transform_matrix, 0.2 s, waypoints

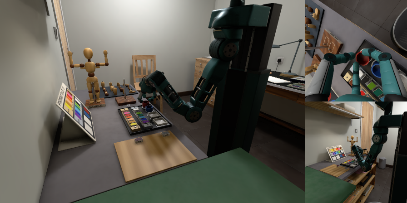R 335 -310 868, -10 -52 -85, 14 84 -53, 28, tips 0 -12 147, 23 13 153, -24 14 153. Base. Camera 795 501 1215, -50 -78 -37, -84 54 -1
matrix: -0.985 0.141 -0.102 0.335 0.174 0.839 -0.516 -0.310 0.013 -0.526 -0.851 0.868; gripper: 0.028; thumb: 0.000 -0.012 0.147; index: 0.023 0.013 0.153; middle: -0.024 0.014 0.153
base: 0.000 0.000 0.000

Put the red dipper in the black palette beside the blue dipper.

matrix: -0.979 0.203 -0.003 0.331 0.172 0.819 -0.547 -0.310 -0.109 -0.536 -0.837 0.867; gripper: 0.013; thumb: 0.000 -0.011 0.147; index: 0.007 0.004 0.145; middle: -0.008 0.005 0.145
